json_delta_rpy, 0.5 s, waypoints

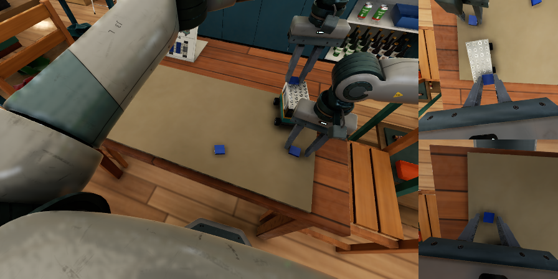R 465 -169 36, 0 0 -100, 19 98 0, 50. L 662 -117 138, 0 0 -100, -11 99 0, 31. Base. Camera 123 17 514, 52 15 -84, 27 -96 0

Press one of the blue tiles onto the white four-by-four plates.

{"right": {"position": {"x": 0.1, "y": 0.1, "z": 0.0}}, "left": {"position": {"x": -0.3, "y": 0.1, "z": -5.7}, "rotation": {"roll": 0.0, "pitch": 0.1, "yaw": -0.5}, "grip": 0.36}}
